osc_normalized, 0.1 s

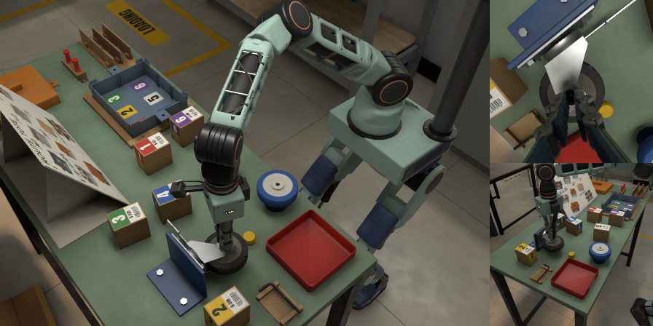R 606 91 114, 1 2 -100, -33 -94 -2, 11. Base. Camera 943 583 1025, -41 -52 -75, -79 61 1

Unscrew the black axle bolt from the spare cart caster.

[-0.006, -0.018, -0.012, -0.008, 0.008, 0.004, 1.00, 0.000, 0.000, 0.000]
